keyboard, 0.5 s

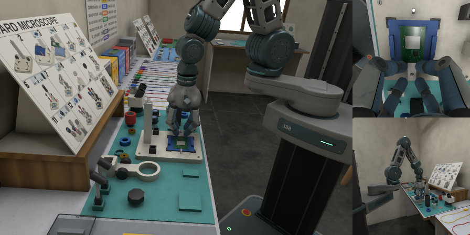R 46 385 718, 0 100 2, -72 -2 70, 27, tips 0 -23 158, 24 0 158, 0 23 157, -23 0 158. Base. Camera 1215, 3 43 90, 100 -7 0

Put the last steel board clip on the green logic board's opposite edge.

> d42 r22 w52 k1 e33 x1
